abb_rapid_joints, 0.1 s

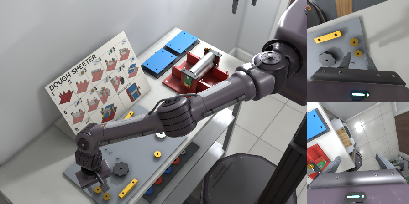R joints 128 65 -136 105 -76 12 -36, 445 -374 218, 0 0 -100, -33 -94 1, 110. L joints 80 69 -120 44 -58 25 52, 391 676 52, 0 -1 -100, 36 93 -1, 42. Torso joints 840. Base. Camera -117 969 1206, 41 -48 -77, -77 -64 0
T_ROB_R: MoveAbsJ [128.3,65.3,-136.3,104.9,-76.0,11.7,-36.1], vmax, fine, tool0;
T_ROB_R: g_MoveTo 110.0;
T_ROB_L: MoveAbsJ [80.1,69.3,-119.9,44.2,-58.0,24.5,51.9], vmax, fine, tool0;
T_ROB_L: g_MoveTo 42.4;
Set_torso [840.3];
Set_base [0.0,0.0,0.0];

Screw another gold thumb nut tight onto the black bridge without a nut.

T_ROB_L: MoveAbsJ [79.3,68.7,-119.8,43.5,-57.5,25.0,52.2], vmax, fine, tool0;
Set_base [0.1,0.2,0.0];
